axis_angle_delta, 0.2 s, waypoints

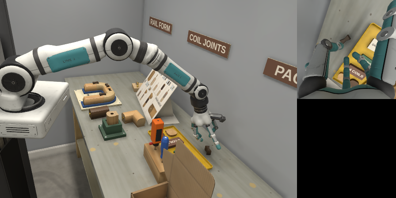R 813 153 882, 30 0 -95, -95 2 -30, 35, tips 0 -26 146, 113 -37 129, 15 21 147, -15 21 147, -111 -36 131. Base. Camera 462 -739 1520, 6 89 -45, 100 -3 7

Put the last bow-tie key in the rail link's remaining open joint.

position: 0.8 -0.1 -1.7; rotation: -0.04 -0.53 0.85 0.6; gripper: 3.5; thumb: 0.0 0.0 0.0; index: 0.0 0.0 0.1; middle: 0.0 -0.1 0.0; ring: 0.0 0.0 0.0; little: -0.2 -0.1 -0.2
